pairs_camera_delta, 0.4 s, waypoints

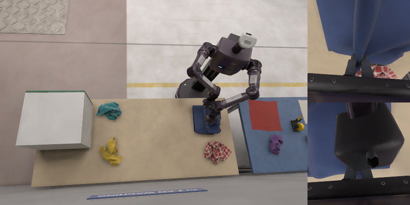R 524 49 1895, -9 56 83, -99 1 -12, 11. L 530 206 1840, -9 60 79, 99 -1 12, 11. Base. Camera 2686, 10 -33 -94

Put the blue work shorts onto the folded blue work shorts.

R: position x=-36 y=+10 z=+25 rotation rx=+0.0 ry=-0.1 rz=+0.1 grip=-5 | L: position x=-36 y=+11 z=+25 rotation rx=-0.1 ry=-0.1 rz=+0.1 grip=-5
